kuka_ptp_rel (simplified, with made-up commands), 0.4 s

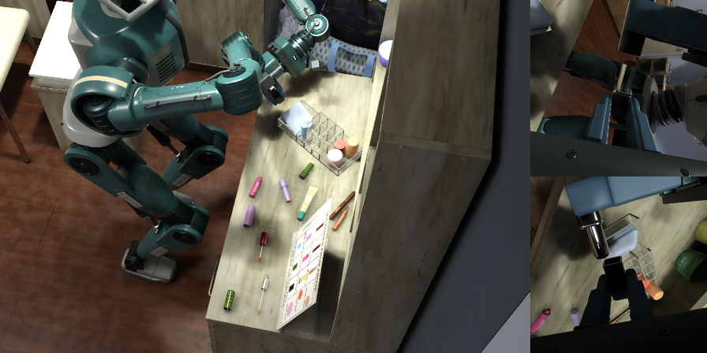R joints 113 -1 -116 116 -110 68 -10, 379 47 133, 49 4 -87, 63 67 38, 19. L joints 58 49 -79 95 -42 81 -29, 325 108 108, -61 -70 -37, -48 -4 87, 18. Torso joints 337. Base. Camera 556 -1139 1722, -9 51 -86, 98 18 1

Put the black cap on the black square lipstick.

R: PTP_REL {A1 0.25, A2 0.43, A3 0.03, A4 1.86, A5 -0.60, A6 0.27, A7 1.00}
R: GRIP(0.0)
L: GRIP(0.0)
